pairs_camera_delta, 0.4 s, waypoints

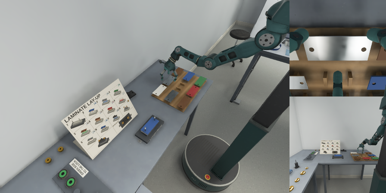R 202 -165 1382, 1 69 72, 92 -29 26, 102, tips 0 -59 152, 51 30 153, -52 30 152. Base. Camera 934, -1 -69 -72

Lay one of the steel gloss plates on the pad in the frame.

position x=-2 y=+13 z=+13 rotation rx=-0.4 ry=-0.2 rz=+0.3 grip=-16 thumb thumb_x=+0 thumb_y=+9 thumb_z=+0 index index_x=-9 index_y=-5 index_z=+0 middle middle_x=+10 middle_y=-6 middle_z=+0 | base forward=+0 left=+0 turn_left=+0.0
